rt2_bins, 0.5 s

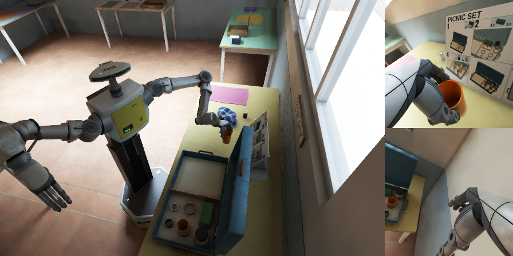R 439 -512 652, 0 0 -100, 100 0 0, 104, tips 9 -10 133, 25 112 135, 7 113 135, -11 113 131. L 522 461 164, 26 -2 -97, -9 -100 0, 59, tips 12 -13 134, 25 -87 136, 6 -89 136, -11 -83 132. Base. Camera 1061 -474 1326, -48 51 -71, 76 64 -5

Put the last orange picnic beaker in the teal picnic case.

0 128 127 128 128 128 128 0 128 128 128 128 128 128 128 128 128 128 128 128 151 34 130 128 129 78 146 128 128 128 128 128 128 128 128 128 128 128 128 128 128 128
